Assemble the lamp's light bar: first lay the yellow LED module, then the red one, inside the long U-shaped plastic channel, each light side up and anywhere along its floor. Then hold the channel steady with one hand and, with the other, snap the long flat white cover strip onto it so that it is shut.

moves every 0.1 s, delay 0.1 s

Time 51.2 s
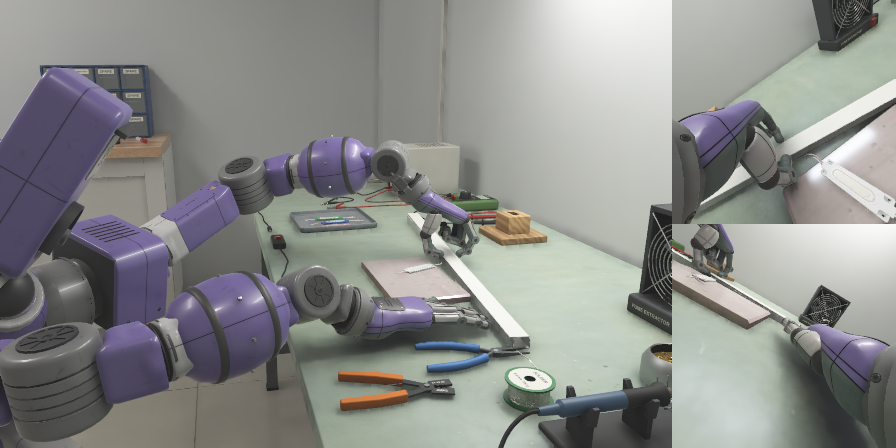C514 R531598436538590522589458520026t555604574i526640601m505650605r482644597e430572378 L556584507505599489400505495013t518473607i517436609m507455562r490457556e457550525

hold
L500498499
Lt499490495
hold
hold
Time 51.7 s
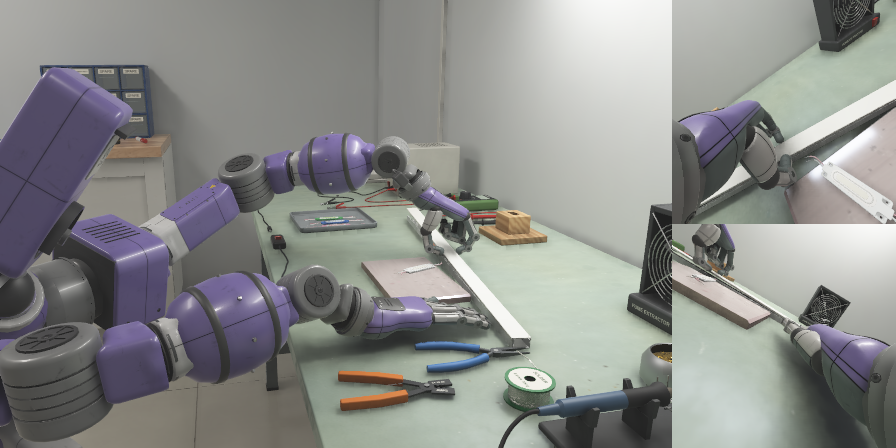C514 R531598436538590522589458520026t555604574i526640601m505650605r482644597e430572378 L556582506505599490400504494013t518473607i517435609m507455562r490457556e457549524

L500501500
L500502501499501500500
L500502501
L500502500
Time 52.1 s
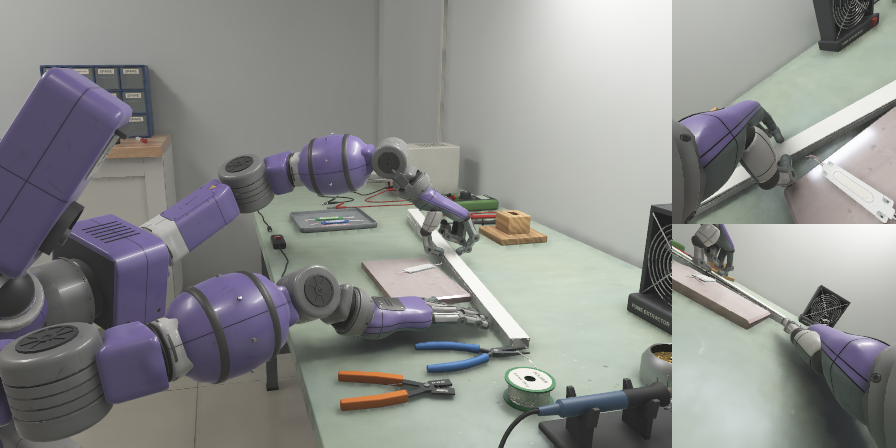C514 R531598436538590522589458520026t555604574i526640601m505650605r482644597e430572378 L556583507504599489400504495013t517473607i517435609m507455562r490457556e457549524

hold
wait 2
R500501501
R501502501
hold
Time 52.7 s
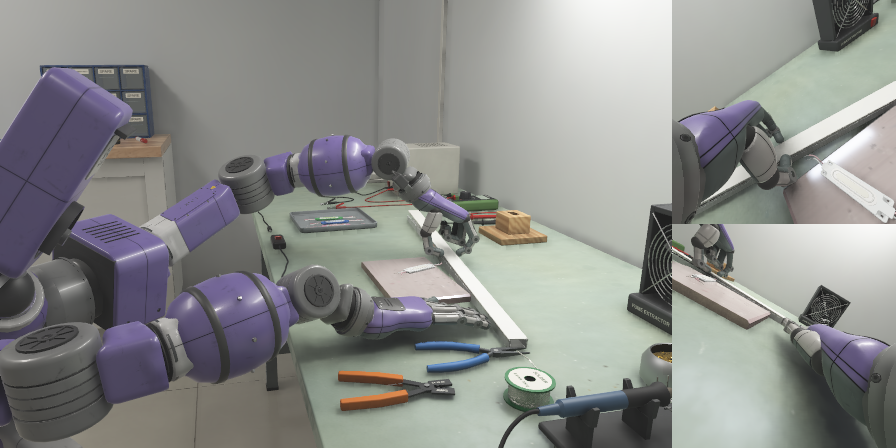C514 R531598436538590522589458520026t555604574i526640601m505650605r482644597e430572378 L556583506504599489400504495013t517473607i517435609m507455562r490457556e457550525

R502501500
hold
R502501501
hold
